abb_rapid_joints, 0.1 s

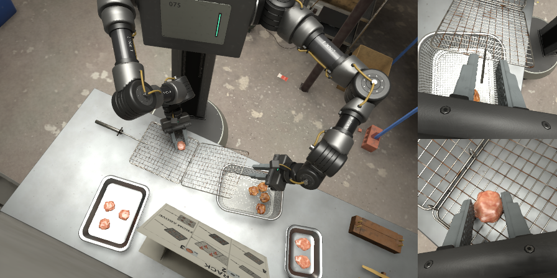R joints 79 -15 -137 119 -77 -70 29, 388 -3 25, 60 31 -74, 46 -89 0, 34. L joints 94 47 -108 84 -57 43 -153, 529 266 187, -20 -64 -74, -95 31 0, 23. Torso joints 782. Base. Camera 876 32 1137, -43 6 -90, -8 99 11
T_ROB_R: MoveAbsJ [78.7,-14.6,-137.0,118.6,-76.7,-70.1,29.2], vmax, fine, tool0;
T_ROB_R: g_MoveTo 34.3;
T_ROB_L: MoveAbsJ [93.5,47.1,-108.2,84.3,-56.9,42.7,-152.9], vmax, fine, tool0;
T_ROB_L: g_MoveTo 23.4;
Set_torso [782.2];
Set_base [0.0,0.0,0.0];

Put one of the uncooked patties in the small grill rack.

T_ROB_R: MoveAbsJ [78.1,-13.9,-136.8,118.3,-75.5,-70.9,27.3], vmax, fine, tool0;
T_ROB_R: g_MoveTo 44.3;
T_ROB_L: MoveAbsJ [93.5,47.1,-108.2,84.3,-56.9,42.8,-153.0], vmax, fine, tool0;
